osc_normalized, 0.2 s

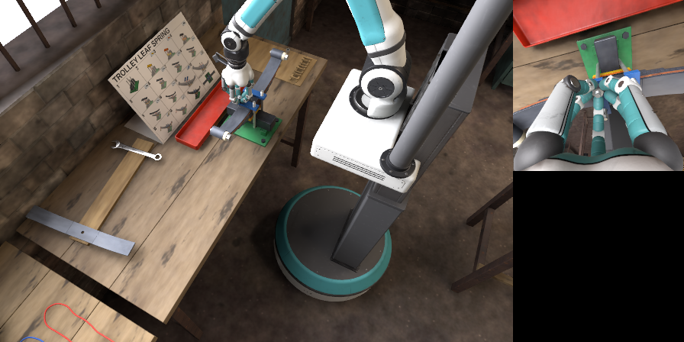R 497 43 1019, 0 0 -100, -93 -37 0, 17, tips 0 -16 147, 15 -5 147, 10 14 146, -10 13 147, -17 -5 148. Base. Camera 30 793 1923, 25 -47 -85, -88 -47 0

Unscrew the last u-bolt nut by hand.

[0.000, 0.001, 0.002, -0.001, 0.000, 0.063, 0.85, 0.000, 0.014, -0.016, -0.030, 0.009, -0.024, -0.007, -0.015, -0.018, 0.011, -0.023, -0.023, 0.048, 0.020, -0.022, 0.000, 0.000, 0.000]
